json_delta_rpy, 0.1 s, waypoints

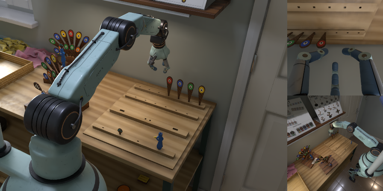R 757 19 181, 31 0 -95, 47 87 15, 43, tips 0 -29 147, 26 15 146, -26 15 146. Base. Camera -491 -524 919, 74 38 -56, 47 -88 3

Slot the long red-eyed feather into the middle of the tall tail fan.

{"arm": {"position": {"x": 0.0, "y": 0.9, "z": 0.0}, "rotation": {"roll": -0.4, "pitch": 0.6, "yaw": 0.2}, "index": {"index_x": 0.8, "index_y": 0.4, "index_z": 0.1}, "middle": {"middle_x": 0.1, "middle_y": 0.0, "middle_z": -0.1}}, "base": {"forward": -1.6, "left": -51.1, "turn_left": 0.0}}
